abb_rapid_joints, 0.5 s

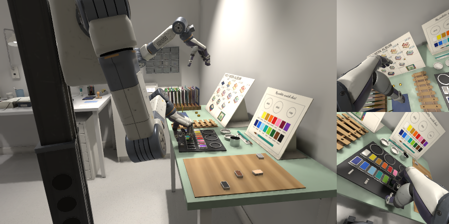R joints 11 5 -65 103 -27 -99 80, 375 34 32, 3 0 -100, 94 -34 3, 25, tips 15 19 124, 15 74 125, 6 43 74, -10 40 66, -22 39 60. L joints 57 49 -38 113 50 -94 42, 567 257 350, 0 0 -100, -100 0 0, 96, tips 15 12 123, 21 -106 124, 4 -106 125, -13 -107 122, -28 -104 102. Torso joints 780. Base. Camera 36 -726 398, 32 91 -28, 94 -34 -3
T_ROB_R: MoveAbsJ [11.1,4.6,-65.2,103.2,-26.6,-98.7,80.1], vmax, fine, tool0;
T_ROB_R: g_MoveTo 24.9;
T_ROB_R: Set_thumb [15.1,18.9,124.3];
T_ROB_R: Set_index [14.6,74.1,125.4];
T_ROB_R: Set_middle [6.1,43.4,74.0];
T_ROB_R: Set_ring [-10.2,40.0,65.9];
T_ROB_R: Set_little [-21.7,38.8,59.9];
T_ROB_L: MoveAbsJ [56.6,49.3,-38.4,112.6,50.4,-93.9,41.8], vmax, fine, tool0;
T_ROB_L: g_MoveTo 96.0;
T_ROB_L: Set_thumb [15.0,12.0,123.1];
T_ROB_L: Set_index [21.1,-105.6,124.2];
T_ROB_L: Set_middle [4.0,-106.2,125.3];
T_ROB_L: Set_ring [-12.6,-106.9,121.5];
T_ROB_L: Set_little [-28.2,-104.4,102.2];
Set_torso [779.8];
Set_base [0.0,0.0,0.0];

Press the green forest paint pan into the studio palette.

T_ROB_R: MoveAbsJ [7.3,4.8,-59.4,108.7,-27.0,-97.6,69.5], vmax, fine, tool0;
T_ROB_R: g_MoveTo 26.8;
T_ROB_R: Set_thumb [15.2,18.2,124.3];
T_ROB_R: Set_index [16.2,76.0,126.2];
T_ROB_R: Set_middle [6.1,43.6,74.3];
T_ROB_R: Set_ring [-10.3,40.4,65.6];
T_ROB_R: Set_little [-21.5,38.8,60.0];
T_ROB_L: MoveAbsJ [56.7,49.3,-38.4,112.8,50.4,-94.2,42.0], vmax, fine, tool0;
Set_base [-0.1,0.0,0.0];
